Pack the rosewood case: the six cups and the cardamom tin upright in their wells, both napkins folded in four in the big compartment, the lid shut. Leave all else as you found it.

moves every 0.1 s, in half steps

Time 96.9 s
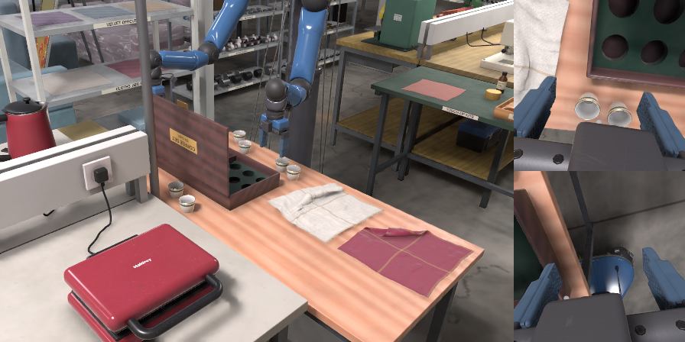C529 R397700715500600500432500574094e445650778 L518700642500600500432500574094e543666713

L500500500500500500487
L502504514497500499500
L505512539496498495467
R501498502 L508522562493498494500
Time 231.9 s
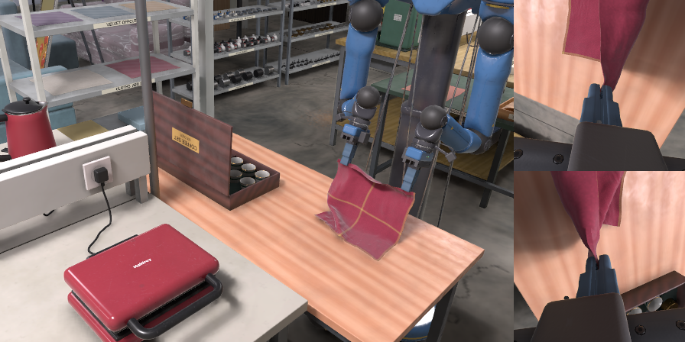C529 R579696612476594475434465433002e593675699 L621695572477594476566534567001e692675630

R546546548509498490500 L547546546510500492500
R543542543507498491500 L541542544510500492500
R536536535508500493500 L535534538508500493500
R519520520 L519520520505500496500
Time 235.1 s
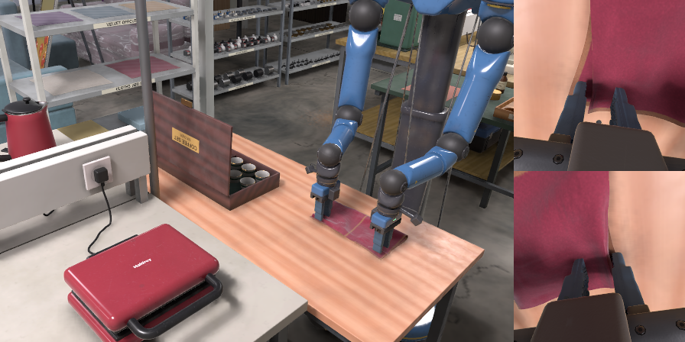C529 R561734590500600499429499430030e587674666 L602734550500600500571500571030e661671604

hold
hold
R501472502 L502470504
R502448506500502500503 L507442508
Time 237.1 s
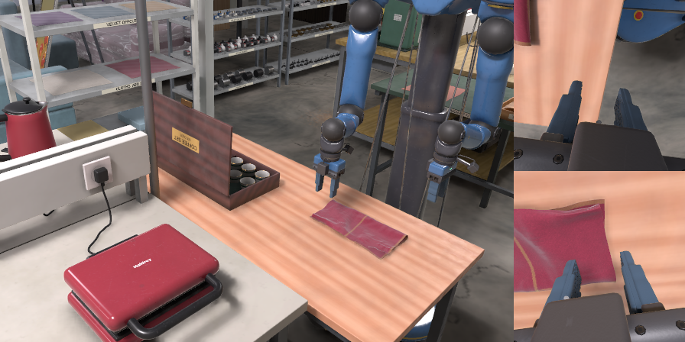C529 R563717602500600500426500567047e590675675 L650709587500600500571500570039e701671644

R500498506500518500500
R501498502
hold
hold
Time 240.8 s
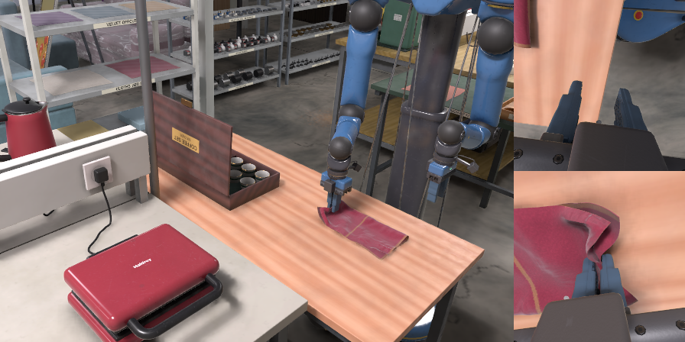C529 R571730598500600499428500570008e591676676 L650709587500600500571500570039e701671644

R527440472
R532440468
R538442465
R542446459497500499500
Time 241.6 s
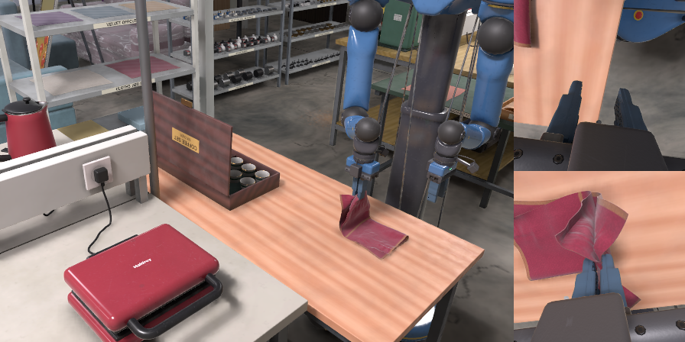C529 R587709582500600495429504570008e592673662 L650709587500600500571500570039e701671644

R507494495
hold
hold
hold
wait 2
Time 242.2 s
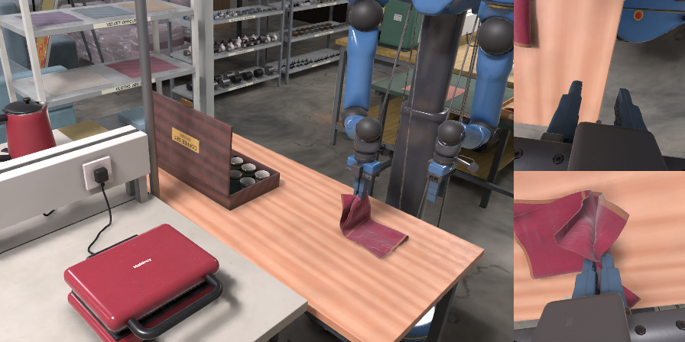C529 R587708582500600495429504570008e592673661 L650709587500600500571500570039e701671644

R518508482503500501500 L507498501500482500500
R538518461504500500500 L515496505500462500500
R549524450506500500500 L519496505500450500500
R551528449506500500500 L522496506500444500500
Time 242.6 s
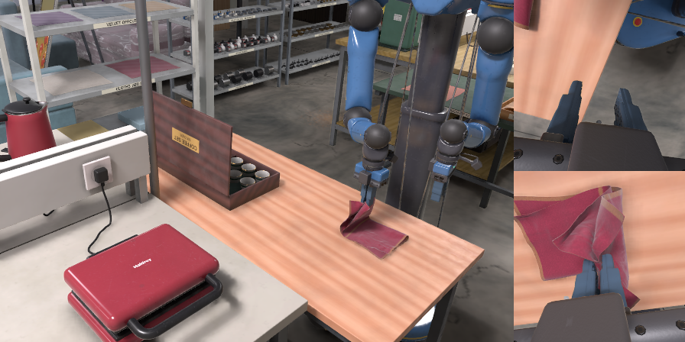C529 R594712575500600498429501570008e593671654 L653709587500600500552500585039e702671647

R548532454506500504500 L522496506500442500500
R543538461507500506500 L522494506500440500500
R534544467507500508500 L523494508500440500500
R528546469507500508500 L521494509500444500500
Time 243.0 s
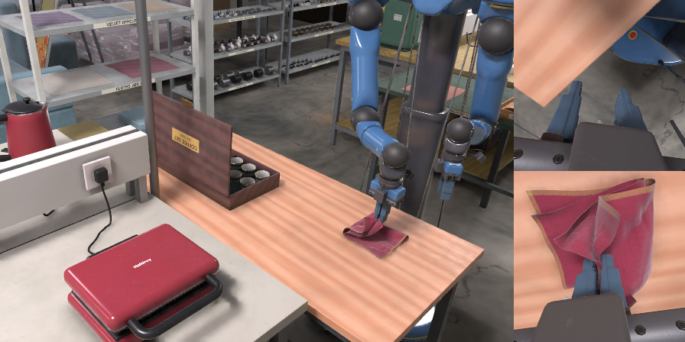C529 R603721566496600505429494570008e597666643 L658707589500600500509500600039e703669651

R524546475507500508500 L517496506500452500500
R517544482507500508500 L514498503500464500500
R513542488507500506500 L507498501500480500500
R510538492505500507522
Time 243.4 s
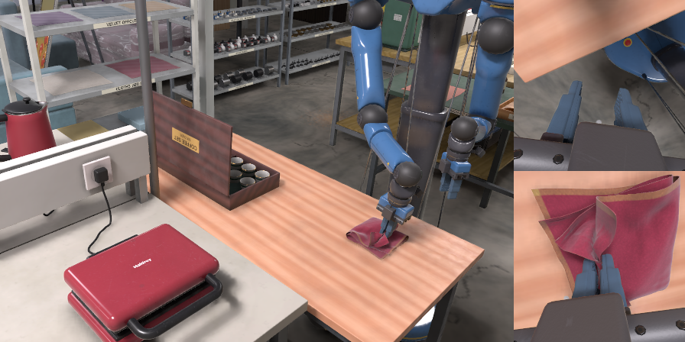C529 R608731562490599511430485569008e601660633 L661707590500600500481500598039e703668654

R505524496
R502508499
hold
hold
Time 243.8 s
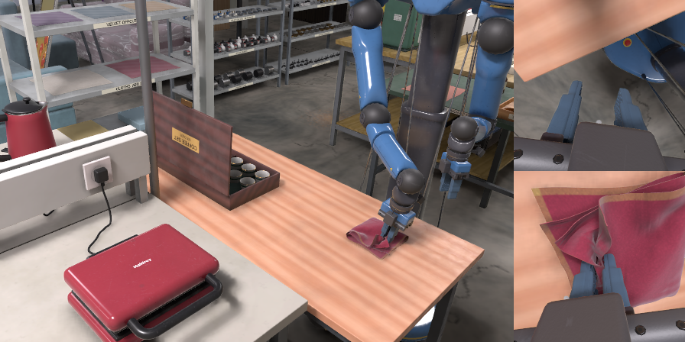C529 R608734561488599512430483569019e602659631 L661707590500600500481500598039e703668654

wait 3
R500500500
hold
hold
R501470497
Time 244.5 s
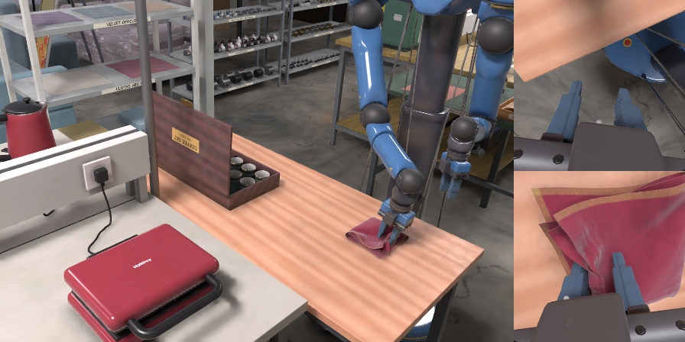C529 R608734561488599512430483569030e602659631 L660707590500600500481500598039e703668654

R501442497500500500505
R484432515496500495500
R464438538493500492510
R447458556489500489500
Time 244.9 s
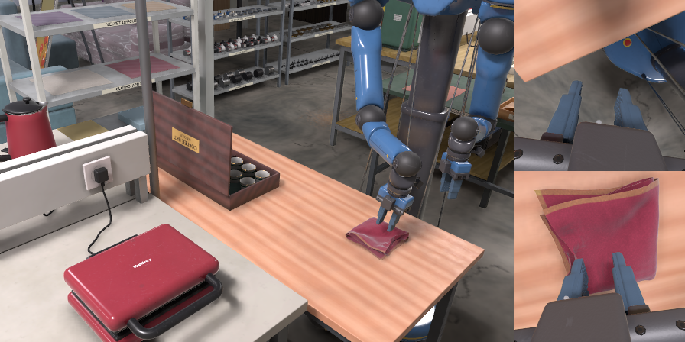C529 R605721564491599508429488570037e599664639 L661707589500600500481500598039e703668654

R437478562488500487505
R443490556491500489500
R457492543493500492500
R477496524496500495500
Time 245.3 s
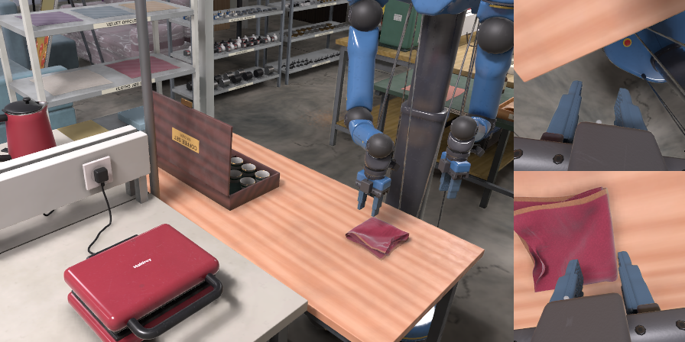C529 R593717576500600500429500570042e593671655 L660707590500600500481500598039e703668654

hold
hold
hold
R500524500499500498500
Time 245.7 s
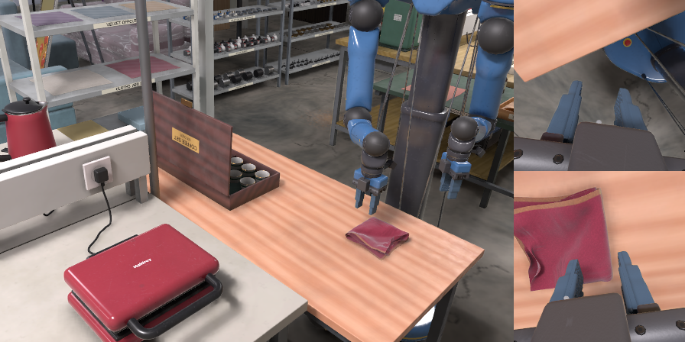C529 R593717577500600500429500570042e593672656 L661707590500600500481500598039e703668654

R497548499
R497556499497500499500
R500554500495502498500
R500546500
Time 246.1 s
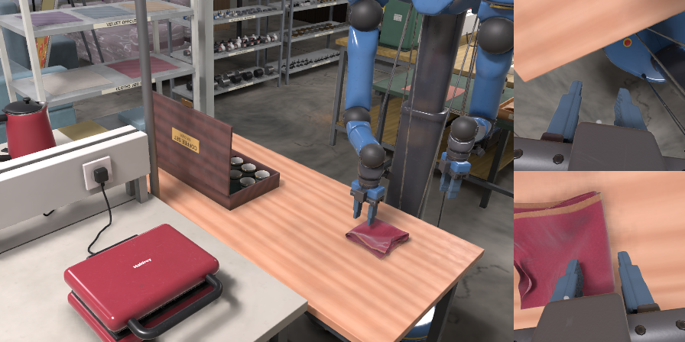C529 R592728577502600498429503570042e592672658 L660707590500600500481500598039e703668654

R500534500
R500524500
R500520500499500498500
R500518500
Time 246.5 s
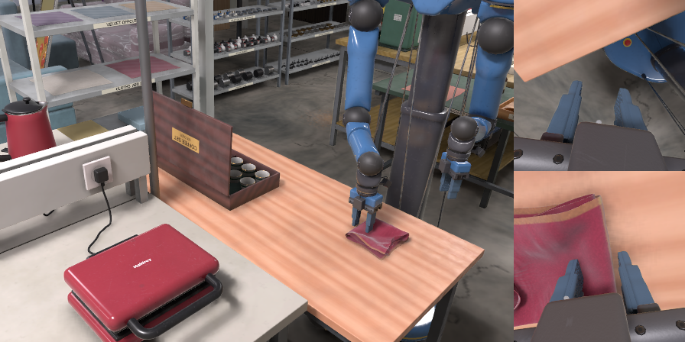C529 R592735577503600497429504571042e592672658 L660707590500600500481500598039e703668654

R500518500
R500510500
hold
hold
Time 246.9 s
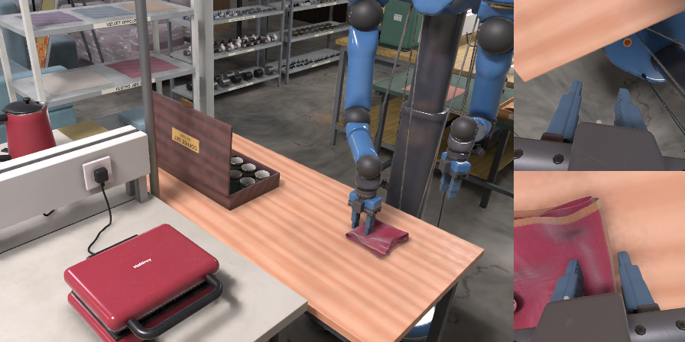C529 R592737577503600497429504571042e592672658 L660707590500600500481500598039e703668654

hold
R504506498500500500460
R507506495500500500460
R510506492500500500460
R513506488
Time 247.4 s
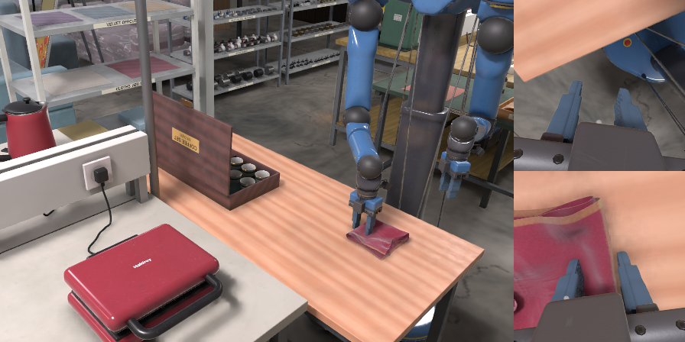C529 R593737576503600497429505571033e593672657 L660707590500600500481500598039e703668654

R509508490500500500490
R507508495501500502490
R504508498502500499490
R502508499502500499490
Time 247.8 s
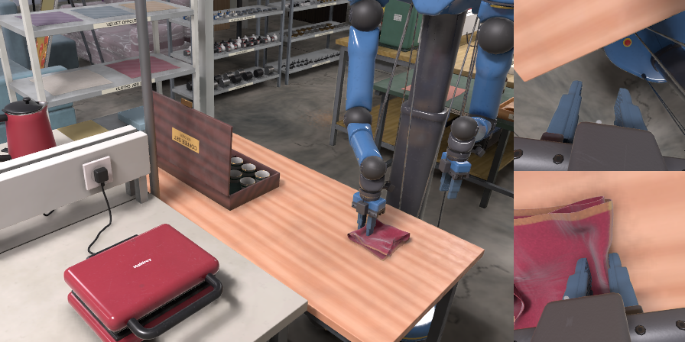C529 R595737574503600497429505571019e593671655 L661707590500600500481500598039e703668654

R500508500501500502491
R503508501501500502494
R503508501502500499494
R501508502502500499493
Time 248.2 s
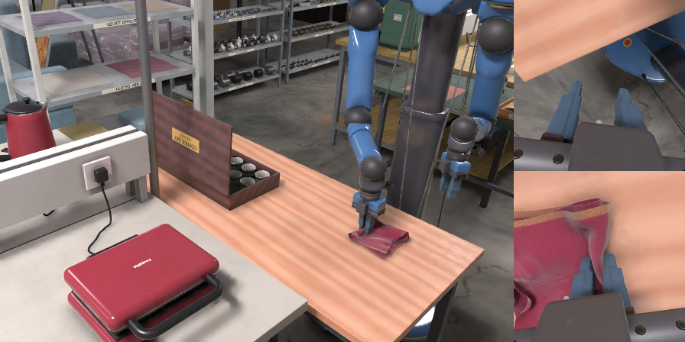C529 R595737574503600497429504571013e593671655 L661707590500600500481500598039e703668654

hold
R501508502500500500495
R501508502500500500495
R501508502500500500495
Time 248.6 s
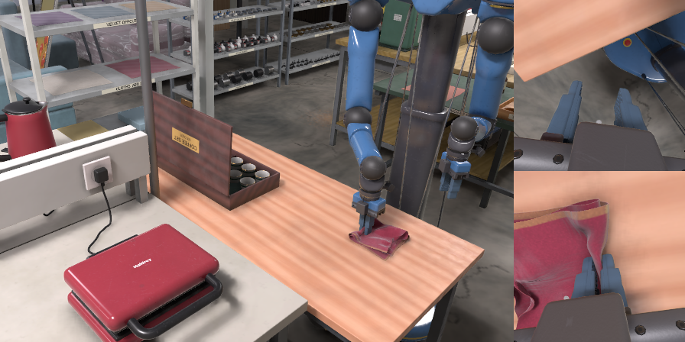C529 R595737574503600496430505571009e593672656 L661707590500600500481500598039e703668654

hold
hold
R507484495506498504500
R513458488507498508500
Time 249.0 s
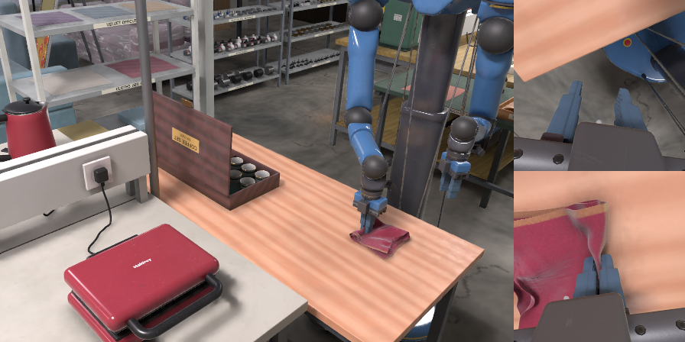C529 R596734573501600498429502570007e593671655 L660707590500600500481500598039e703668654

R517442482
R517438484
R519432484496500500500
R518426482493500499500
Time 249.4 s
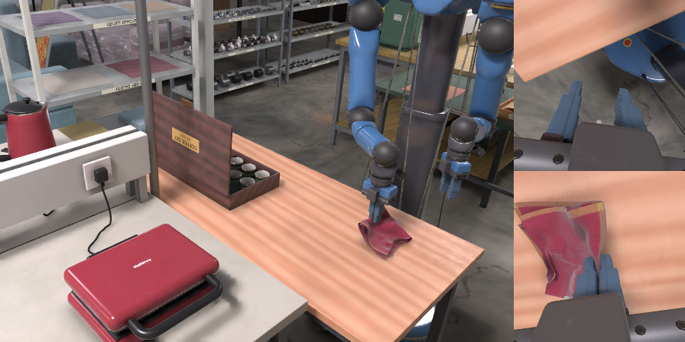C529 R600720569500600497429502570006e595670651 L661707590500600500481500598039e703668654

R520422479488500498500
R520420479484498498500
R513418488482498499500
R503414497478500498500
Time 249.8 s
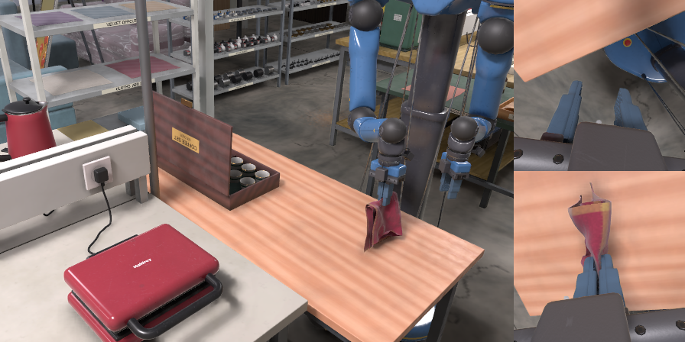C529 R603701566501599484428512569006e596670650 L660707590500600500481500598039e703668654

R487414512474500500500
R474418526472498501500
R469432530478500500500
R474450526486500502500
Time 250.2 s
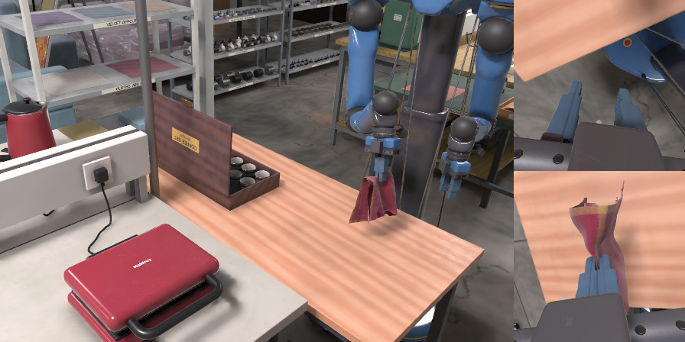C529 R598684571501594466428524565003e594672657 L660707590500600500481500598039e703668654

R484476515492500501500
R494494502
hold
hold
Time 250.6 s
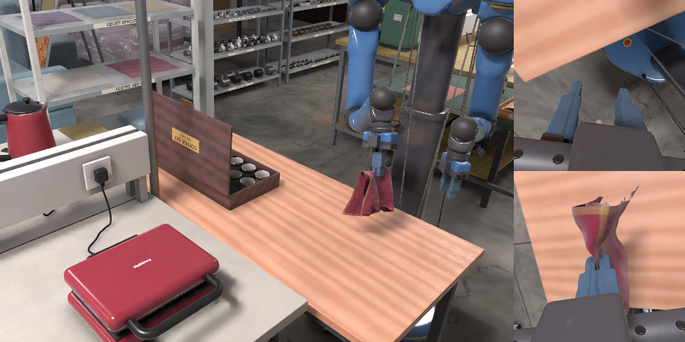C529 R596683572501593464428526565003e594673659 L661707590500600500481500598039e703668654

hold
R501500502
hold
hold
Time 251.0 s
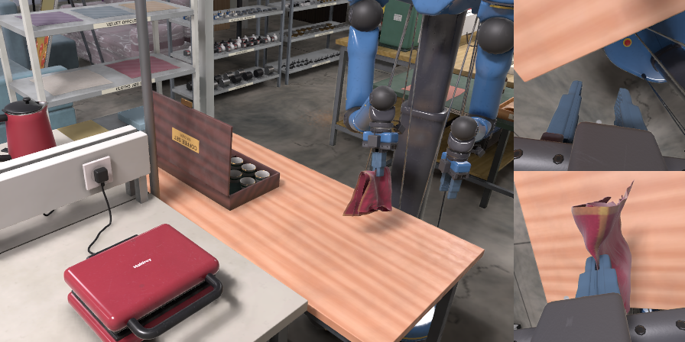C529 R596683572501593464428526565003e594673659 L660707590500600500481500598039e703668654

B500498498
B502492489
B504483476
B506473462
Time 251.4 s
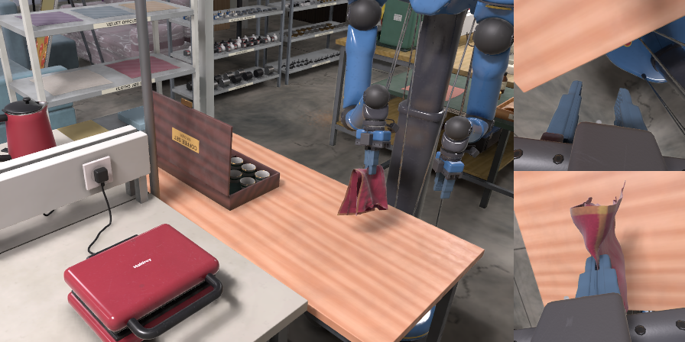C529 R591683575499593464430525567003e590673662 L655707590500600500485500599039e699668654

B507464450
B508457440
B508452433
B508450429
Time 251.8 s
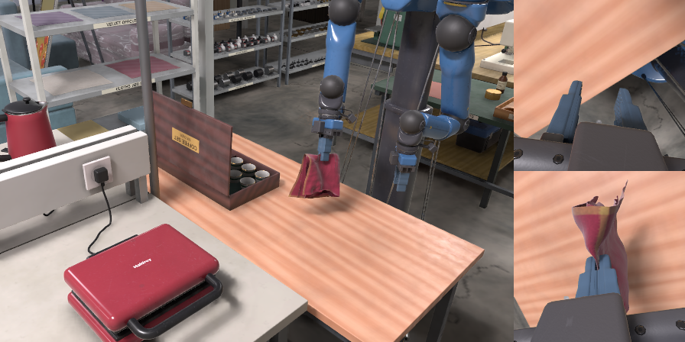C529 R557683595493593465444525579003e573673681 L623707598500600500502500600039e679668653

B508450429
B507452431
B507456436
B507462444
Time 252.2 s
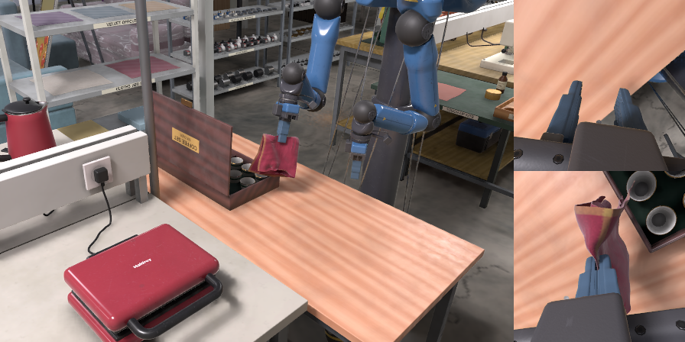C529 R524683626486593467461526589003e558673707 L589707616500600500523500597039e655668657

B506469455
B504477468
B503487481
hold
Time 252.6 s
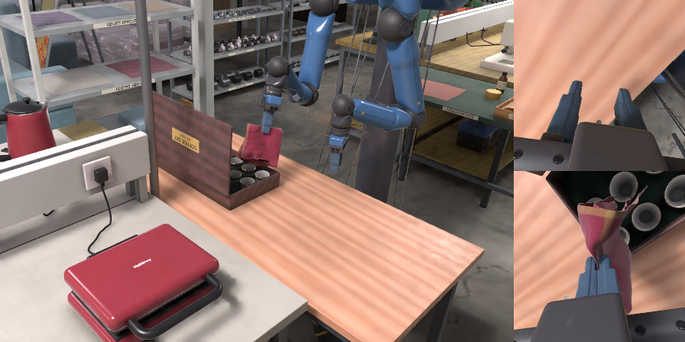C529 R509683645483593468471526592003e552673721 L574707628501600499534501594039e644668661

hold
hold
hold
hold
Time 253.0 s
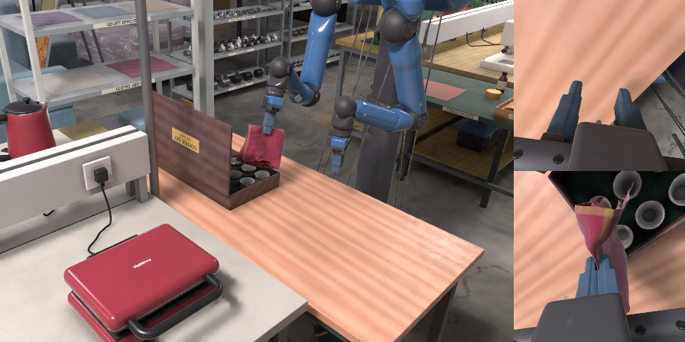C529 R511683643482593469471525592003e552673720 L575707626500600500534500594039e644668660

hold
B500500500
hold
hold
